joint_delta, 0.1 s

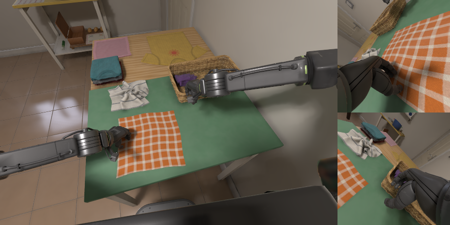R joints 99 48 -124 115 37 -47 82, 523 -160 925, 6 1 -100, 97 22 6, 36, tips 13 15 104, 17 64 105, 3 64 105, -10 64 102, -23 66 92. L joints 55 57 -95 120 23 -44 54, 414 137 813, 0 -1 -100, -83 56 -1, 29, tips 13 -18 104, 18 -60 105, 3 -60 105, -11 -60 102, -23 -61 92. Torso joints 753. Base. Head -8 55. Camera 124 -11 1412, 57 -8 -82, -14 -99 0

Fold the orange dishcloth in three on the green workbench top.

R494498502502494497506500t500500500i500500500m500499500r500500500 L497509500497500510497503t498503500i500501500m500500500r500500500l500500500 B500500500
